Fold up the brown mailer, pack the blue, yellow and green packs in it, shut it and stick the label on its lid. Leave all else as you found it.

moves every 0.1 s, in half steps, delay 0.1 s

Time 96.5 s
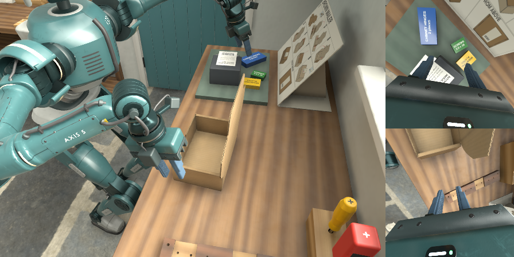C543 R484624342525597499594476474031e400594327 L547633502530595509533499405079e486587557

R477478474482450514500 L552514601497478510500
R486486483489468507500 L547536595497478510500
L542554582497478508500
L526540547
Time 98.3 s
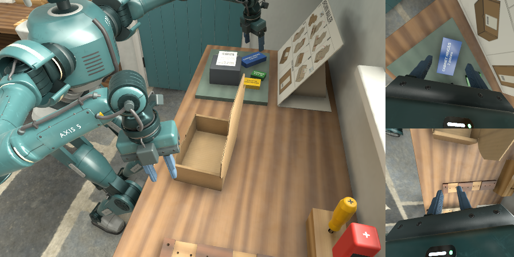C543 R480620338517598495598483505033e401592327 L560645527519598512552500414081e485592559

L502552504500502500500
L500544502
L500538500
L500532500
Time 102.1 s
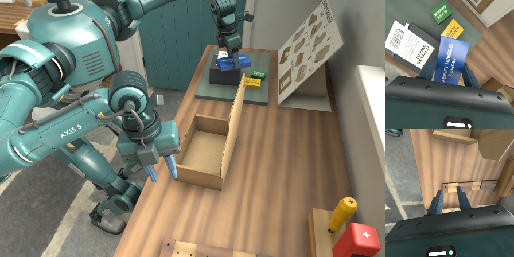C543 R480620338517598495598483505033e401592327 L531633473522597505520501402058e495584541

L450498401500516500500e522486425
L450498401500518500500e519486417
L450498399500518500500e514490416
L456502398498516500500e510492410
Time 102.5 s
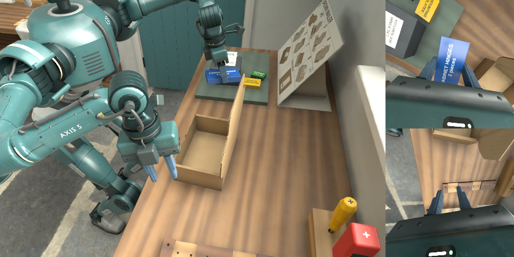C543 R480620338517598495598483505033e401592327 L519633451523597502507501400058e500582525

L466504395498516500500
L474506392500516500500
L479508392500516500500
L483510391498518498500
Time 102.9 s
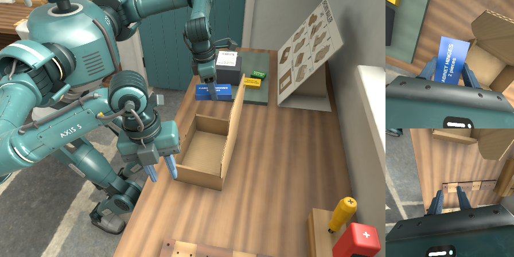C543 R480620338517598495598483505033e401592327 L511634428522598500495501400058e500581504

L483510389498518498500
L483510389500516500500
L483510389500516500500
L483510391498516498500
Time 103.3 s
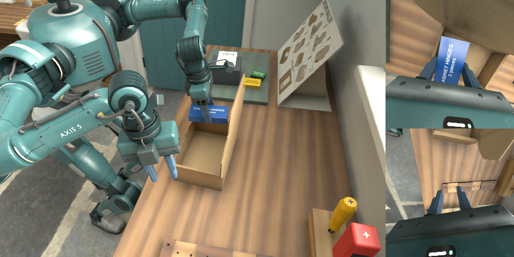C543 R480620338517598495598483505033e401592327 L506636404522598497483501402058e495583481

L486514397498516498500
L489536421498514498500
L494564448498508498500
L501588476
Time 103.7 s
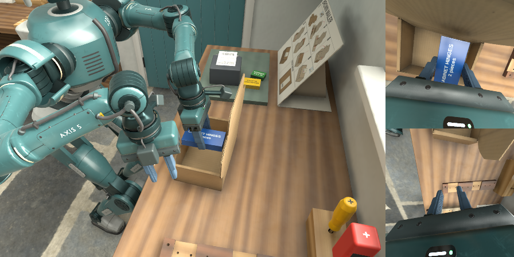C543 R480620337517598495598483505033e401592327 L501643381521598494471500404058e482590459

L503598494500502500500
L502574502
L500542502
L502526502
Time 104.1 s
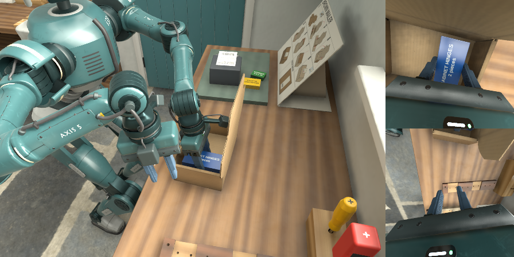C543 R480620337517598495598483505033e401592327 L501659379521598493470500405058e481598457

L502522502
hold
L500502500
hold
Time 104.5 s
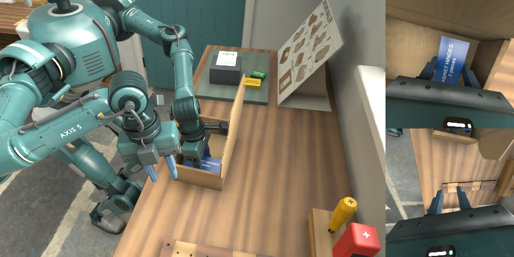C543 R480620338517598495598483505033e401592327 L502664379521598493470500405058e481601457

hold
L500500500500500500510
L500500500500500500509
hold
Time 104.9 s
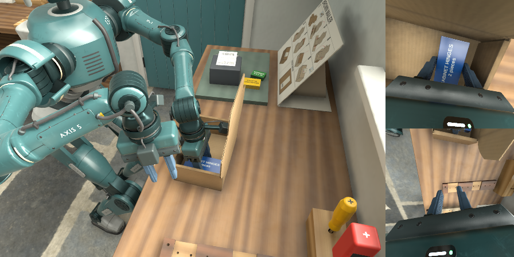C543 R480620338517598495598483505033e401592327 L502664379521597493470500405066e481601457

hold
L500492500
L500450500
L500406504
L502396520
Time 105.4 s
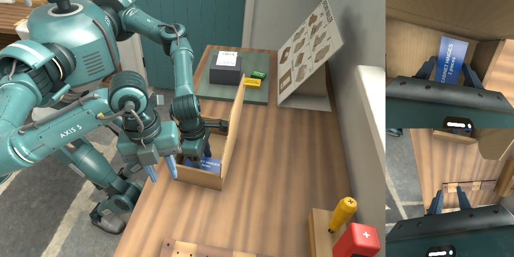C543 R480620337517598495598483505033e401592327 L502660379521598493470500405067e481598457

L505414540
L512444571500498500500
L515468599
L519480615500498502500
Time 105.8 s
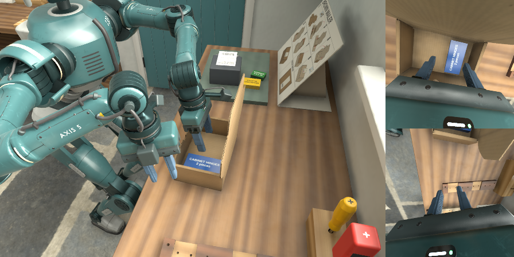C543 R480620337517598495598483505033e401592327 L503641388522597493470500405067e488587467

L519482617
L518484619
L518484619502498502497
L520484619502498502497
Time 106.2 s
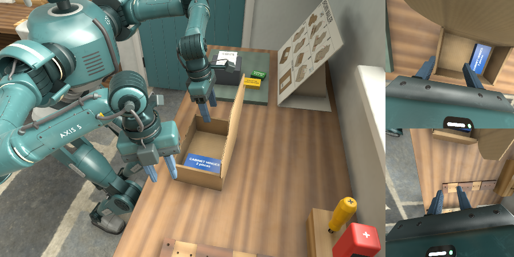C543 R480620337517598496598483505033e401592327 L508636413522597493471499404067e499583493

L525486616
L539490608
L552494603502498504500
L566498597
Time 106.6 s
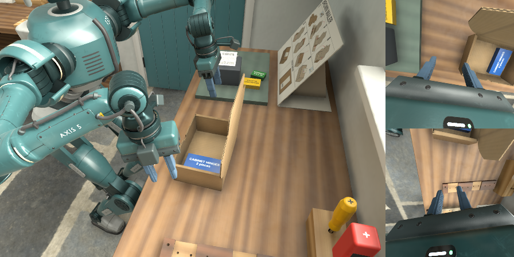C543 R480620338517598495598483505033e401592327 L514633438522597493472499404064e501582517

L575500592
L581502589
L581502589500498500500
L579506590
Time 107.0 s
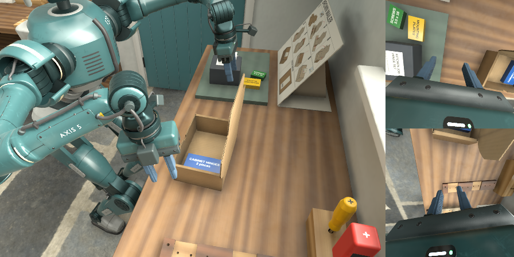C543 R480620338517598495598483505033e401592327 L531633458520598494472500404064e498585533

L576514586e486508538
L569538579502498500500
L560554566
L537540540
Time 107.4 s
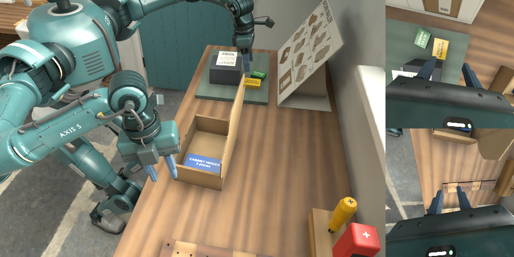C543 R480620338517598495598483505033e401592327 L548637476520598494473500404064e495588542

hold
L500500500
hold
L500504500
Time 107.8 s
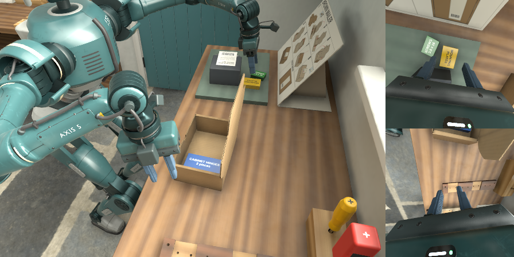C543 R480620337517598495598483505033e401592327 L553642481520598495474500404064e495590543

L500522500
L502542500
L502552500500502500500
L502554500
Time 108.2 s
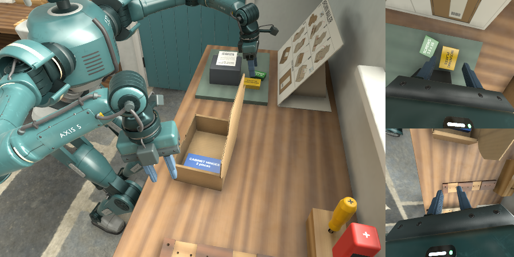C543 R480620338517598495598483505033e401592327 L553646481520598495474500403064e495592543

L502544500
L500536500
L500532500
L500528500
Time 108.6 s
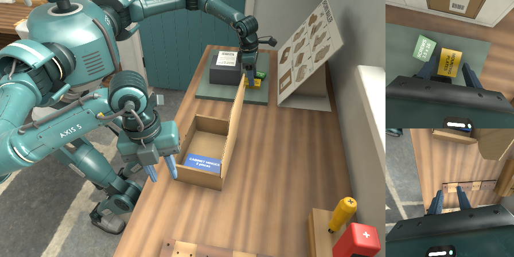C543 R480620338517598495598483505033e401592327 L553656481520598495473500404064e496596543

L500518500
hold
hold
L500498500500500500481
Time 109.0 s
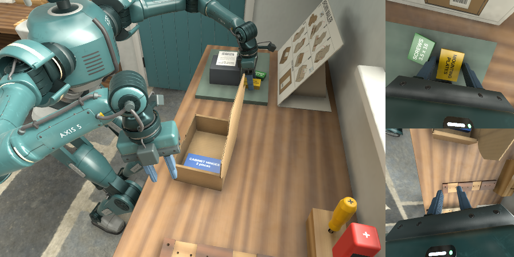C543 R480620338517598495598483505033e401592327 L553661481520598495473500404064e496598543

hold
hold
hold
hold
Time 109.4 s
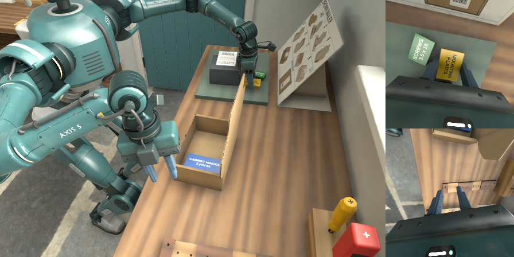C543 R480620338517598495598483505033e401592327 L553660481520598495473500404050e496598543

hold
L500500500500500500494
hold
L500494500
L500464500
L500430500
L500414498
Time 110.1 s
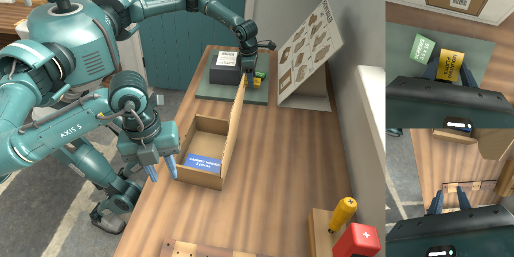C543 R480620338517598495598483505033e401592327 L553657481520598495473500404049e496597543

L500420500
L500452500
L500484500
hold
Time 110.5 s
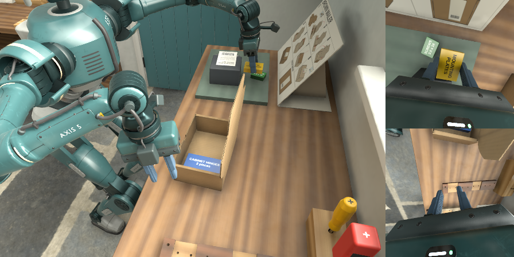C543 R480620338517598495598483505033e401592327 L553642481520598494473500404049e495591543

hold
L473472473e501482494
L445446444e504468483
L431452427e507470475
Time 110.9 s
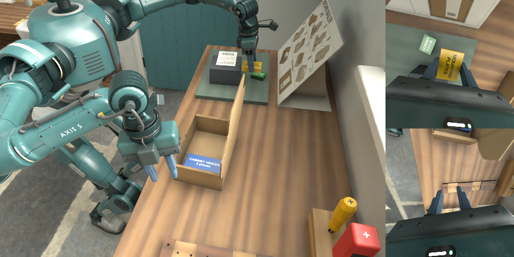C543 R480620338517598495598483505033e401592327 L549638477520598494473500404049e495590543

L429476422
L426492418498502502500
L426498416
L424500414500502500500
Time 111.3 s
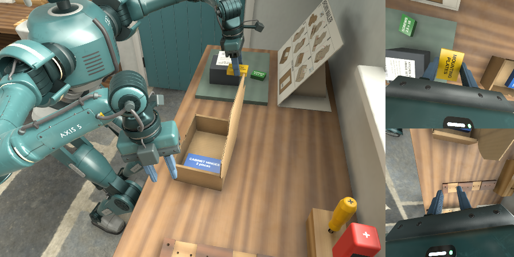C543 R480620338517598495598483505033e401592327 L533633460520598494472500404049e497585536

L426500414
L431500411
L441502408
L463508402e506490411
